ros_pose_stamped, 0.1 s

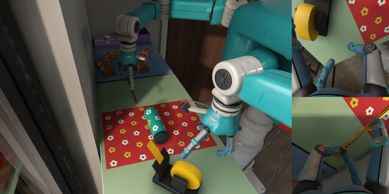R 519 -233 107, 4 0 -100, 100 0 4, 10, tips 0 -10 121, 78 0 121, 0 14 123, -77 0 122. L 373 175 124, 0 -1 -100, 21 -98 1, 41, tips 0 27 123, 96 0 108, 0 -27 123, -96 0 108. Camera 628 428 528, -21 -76 -62, -96 27 1
right_pose: {position: {x: 0.5187, y: -0.2328, z: 0.1070}, orientation: {x: 0.708, y: 0.706, z: 0.017, w: 0.014}}
right_gripper: {position: 0.0101}
right_thumb: {thumb_x: 0.0000, thumb_y: -0.0096, thumb_z: 0.1213}
right_index: {index_x: 0.0783, index_y: 0.0000, index_z: 0.1207}
right_middle: {middle_x: 0.0000, middle_y: 0.0139, middle_z: 0.1229}
right_ring: {ring_x: -0.0769, ring_y: 0.0000, ring_z: 0.1216}
left_pose: {position: {x: 0.3729, y: 0.1749, z: 0.1243}, orientation: {x: 0.994, y: 0.108, z: -0.002, w: 0.003}}
left_gripper: {position: 0.0412}
left_thumb: {thumb_x: 0.0000, thumb_y: 0.0275, thumb_z: 0.1229}
left_index: {index_x: 0.0960, index_y: 0.0000, index_z: 0.1083}
left_middle: {middle_x: 0.0000, middle_y: -0.0271, middle_z: 0.1233}
left_ring: {ring_x: -0.0960, ring_y: 0.0000, ring_z: 0.1084}

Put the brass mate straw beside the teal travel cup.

right_pose: {position: {x: 0.4770, y: -0.1856, z: 0.1072}, orientation: {x: 0.711, y: 0.703, z: 0.011, w: 0.006}}
right_gripper: {position: 0.0002}
right_thumb: {thumb_x: 0.0000, thumb_y: -0.0012, thumb_z: 0.1169}
right_index: {index_x: 0.0765, index_y: 0.0000, index_z: 0.1212}
right_middle: {middle_x: 0.0000, middle_y: -0.0066, middle_z: 0.1103}
right_ring: {ring_x: -0.0757, ring_y: 0.0000, ring_z: 0.1223}
left_pose: {position: {x: 0.3730, y: 0.1750, z: 0.1243}, orientation: {x: 0.994, y: 0.108, z: -0.001, w: 0.003}}
left_gripper: {position: 0.0413}
left_thumb: {thumb_x: 0.0000, thumb_y: 0.0276, thumb_z: 0.1229}
left_index: {index_x: 0.0955, index_y: 0.0000, index_z: 0.1086}
left_middle: {middle_x: 0.0000, middle_y: -0.0279, middle_z: 0.1225}
left_ring: {ring_x: -0.0963, ring_y: 0.0000, ring_z: 0.1082}
